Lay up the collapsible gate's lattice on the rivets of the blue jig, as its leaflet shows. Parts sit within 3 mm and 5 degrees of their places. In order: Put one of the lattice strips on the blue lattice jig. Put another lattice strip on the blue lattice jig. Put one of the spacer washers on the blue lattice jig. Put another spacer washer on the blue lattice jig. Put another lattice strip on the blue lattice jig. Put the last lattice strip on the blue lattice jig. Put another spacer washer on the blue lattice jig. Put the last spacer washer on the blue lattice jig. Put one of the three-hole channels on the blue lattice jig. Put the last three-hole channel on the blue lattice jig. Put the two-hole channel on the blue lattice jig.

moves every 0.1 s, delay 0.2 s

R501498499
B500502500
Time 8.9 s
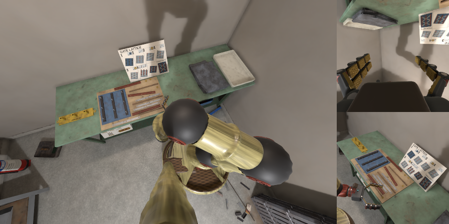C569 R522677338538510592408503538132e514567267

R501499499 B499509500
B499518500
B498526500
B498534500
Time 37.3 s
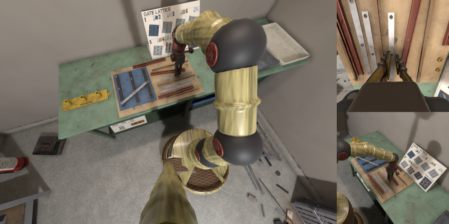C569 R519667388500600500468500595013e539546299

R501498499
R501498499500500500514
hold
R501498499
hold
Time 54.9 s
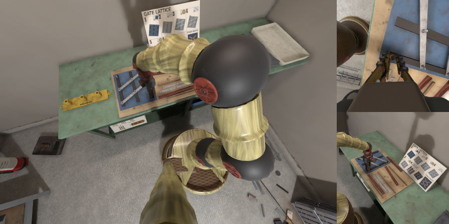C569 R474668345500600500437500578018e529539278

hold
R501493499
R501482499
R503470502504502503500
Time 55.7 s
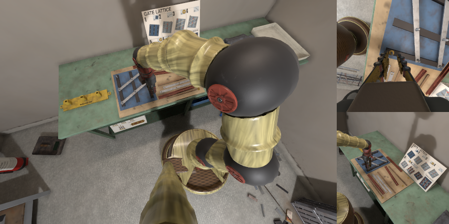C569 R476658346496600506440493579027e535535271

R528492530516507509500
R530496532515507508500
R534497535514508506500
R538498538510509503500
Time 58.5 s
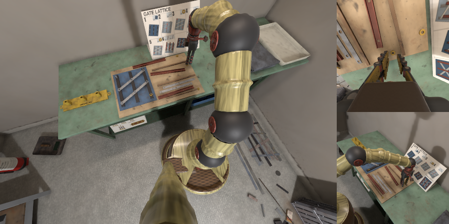C569 R540665414500600500494500600027e546553317

R501510498
R501507499
hold
R501500499
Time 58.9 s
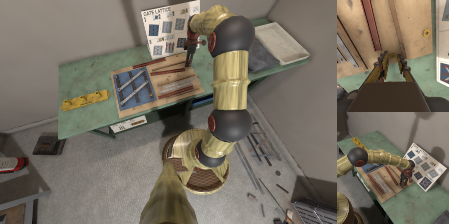C569 R540671413500600500494500600027e546555319

hold
hold
R501499499500500500486
hold
hold
R501500499
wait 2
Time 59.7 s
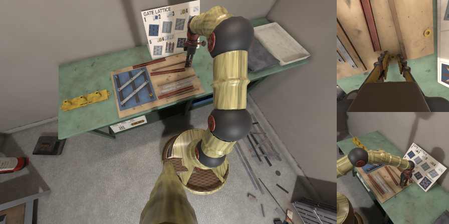C569 R540672414500600500494500600027e546556319

hold
hold
hold
hold
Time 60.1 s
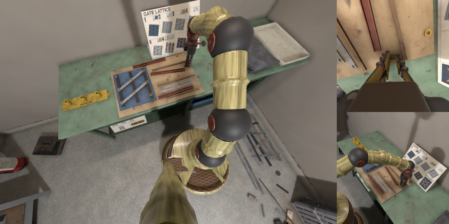C569 R540672414500600500494500600018e546556320

R501487499
R500475499501500500500
R497464499508500501500
R493461498514500501500
R484463495518500502500
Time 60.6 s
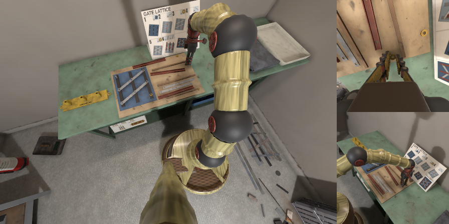C569 R540666413500600502494498600018e546554317

R475469494518500503500
R468480493518500504500
R464487492518499505500
R459494490517499506500
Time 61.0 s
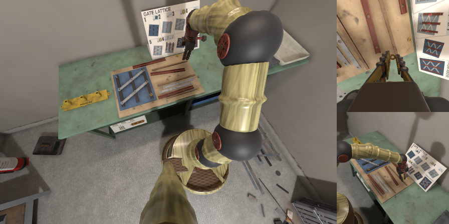C569 R532653413497596527495473596018e545543301

R455496488515499507500
R451498487509499507500
R449498486504498507500
R447498487500498506500
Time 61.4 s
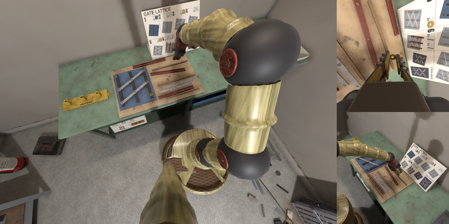C569 R514651409490587549497451587018e543539287

R447499486498498506500
R447499485498498506500
R447499485498498506500
R447498485498499506500
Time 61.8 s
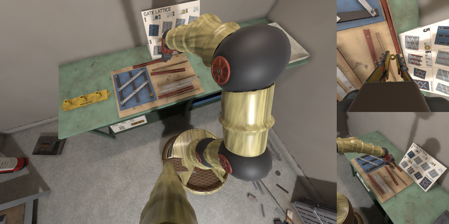C569 R492651403482586549499451587018e538539284

R447498486498499505500
R447499485498498505500
R447499485497498505500
R447498485497498506500
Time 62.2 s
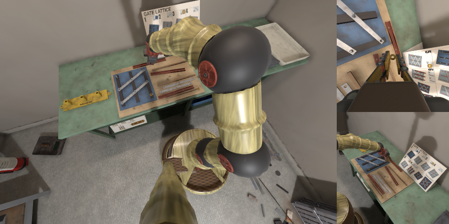C569 R469651397476585546501453588018e532540285

R448498485497498505500
R448498486497499504500
R448499486495499502500
R452499486491499498500
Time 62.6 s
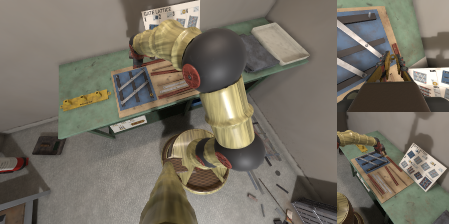C569 R447651391470585543502456590018e525542287

R456500487487499494500
R461501489485499491500
R464503489485500490500
R466506489485500489500
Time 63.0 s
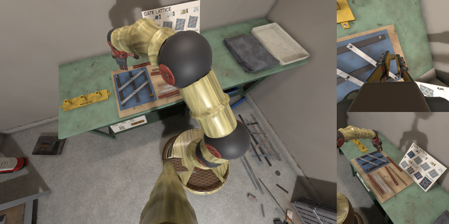C569 R427651386474592529500470595018e513546292

R468510490486500489500
R476515492489500489500
R485517494491500491500
R493514496494500494500
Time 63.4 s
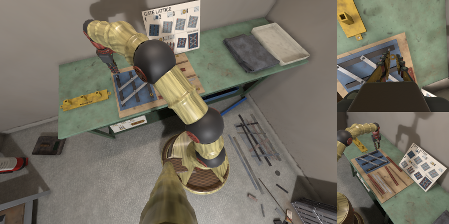C569 R413655381490599509496491599018e497559303

R499510498496501496500
R501504498498500498500
hold
R501498499500500500500
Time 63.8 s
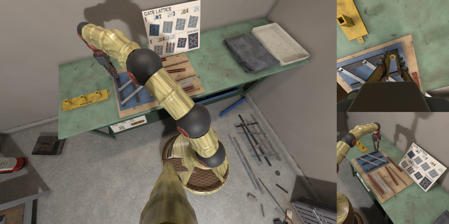C569 R410661380500600500496500600018e488570309

hold
hold
R500500499
R500502499
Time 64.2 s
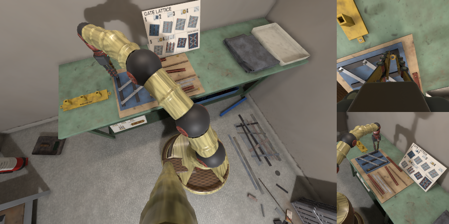C569 R410661380500600500496500600018e487571310

R500503499
R501503499
R501504499
R502504499
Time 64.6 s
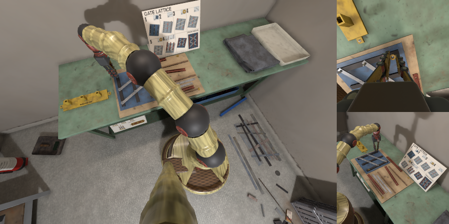C569 R410663380500600500496500600018e486571310

R502504498
R501504498
R501504499
R501504499
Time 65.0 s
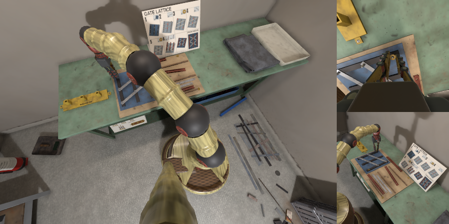C569 R410665380500600500496500600018e486572310

R501504499
R501503499
R502501499
R502499499
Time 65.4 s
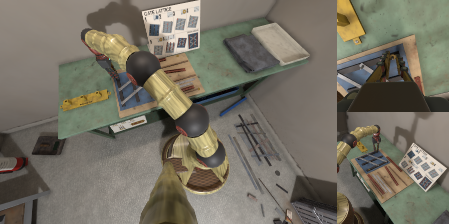C569 R410668380500600500496500600018e486573311

hold
hold
R501498499500500500513
hold
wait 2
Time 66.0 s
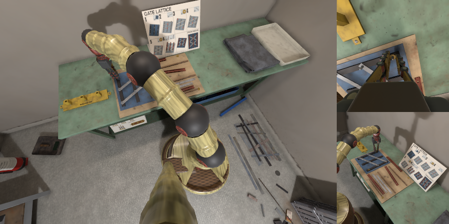C569 R410668380500600500496500600018e486573311

hold
hold
R501493499
R501481499
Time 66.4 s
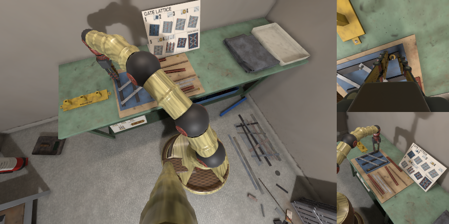C569 R410668380500600500496500600031e486573311

R502472499502503503500
R504471499505509506500
R509475498507514508500
R513477498507515510500
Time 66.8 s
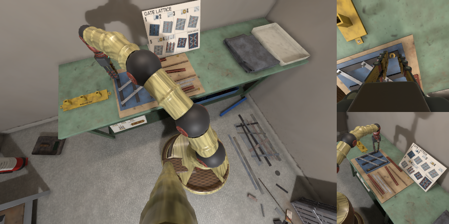C569 R410662380499600501497499600031e488570309

R517482498506515511500
R520486499506515511500
R522490498506515510500
R523492497506515510500
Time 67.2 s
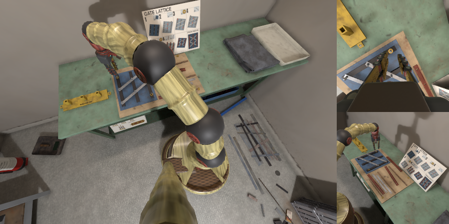C569 R414654380487598512519491598031e498557302

R524494497505514511500
R525495498505514512500
R525496498505515512500
R525497497504515511500
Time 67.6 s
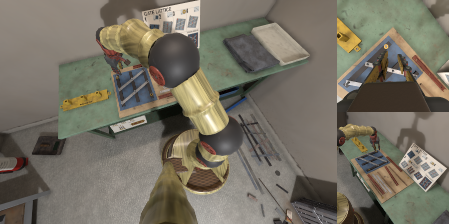C569 R423651380476594525542487590031e510548293

R526498497502515510500
R528498497500515510500
R530498497498516509500
R532498497496517507500
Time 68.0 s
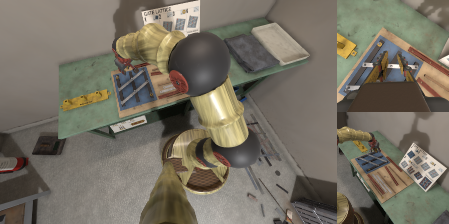C569 R434651379467587536563491577031e520542285

R531498496495518506500
R532499496494518506500
R532499497494517506500
R532498497494517505500
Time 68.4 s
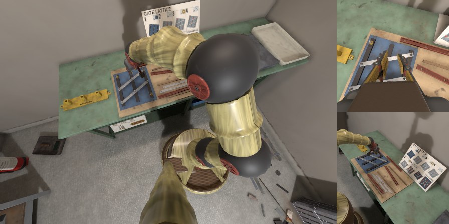C569 R446651378467585541580503559031e527539279

R531498497494518505500
R531498497495518506500
R532498497495518506500
R532498496495518505500
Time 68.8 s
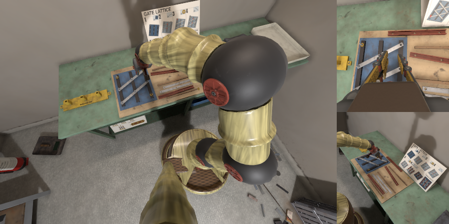C569 R459651377470586541592515536031e533537275

R532498496495518505500
R532499497496517506500
R532499497496517506500
R532499497495518505500
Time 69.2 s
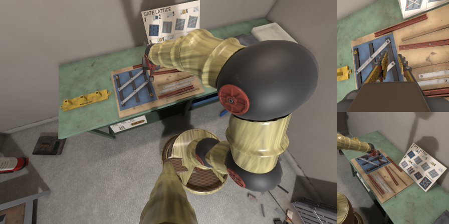C569 R472651376474587543596525510031e538536271

R531498497495518505500
R532498497496518505500
R532498497496518505500
R531499496494518504500
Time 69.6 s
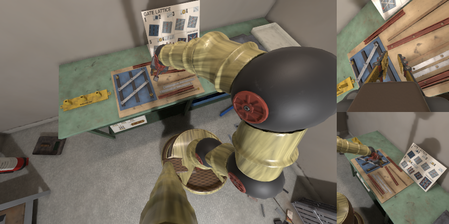C569 R485651375477587543593533483031e542534267

R530499497492518503500
R529499497490517501500
R528500497489516500500
R527500497489516500500
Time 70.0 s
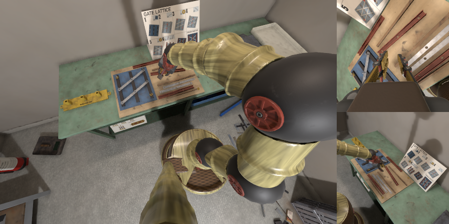C569 R498651374482589541583536457031e545534264

R526501496489515500500
R526503496488515499500
R525506497488516499500
R525508498489516499500
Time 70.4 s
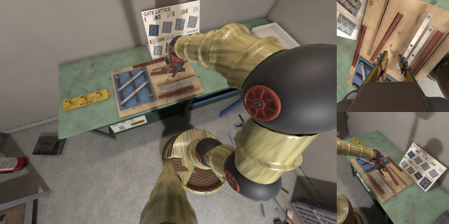C569 R509652373490595529570528434031e545533267

R523511497489516498500
R520514496490516498500
R515516497491515499500
R510516498492513499500
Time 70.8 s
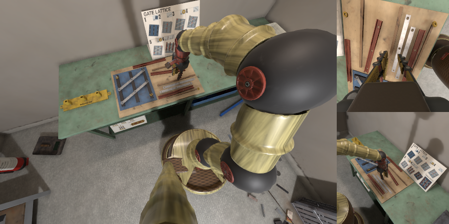C569 R518655372496599514552514416031e544534274

R505511499494509499500
R502505499
hold
hold
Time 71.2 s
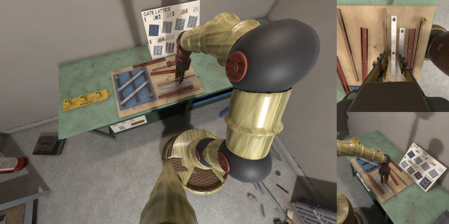C569 R523662371499600502536503407031e543537283

hold
R502502499499502500500
R502504499498504499500
R501503499
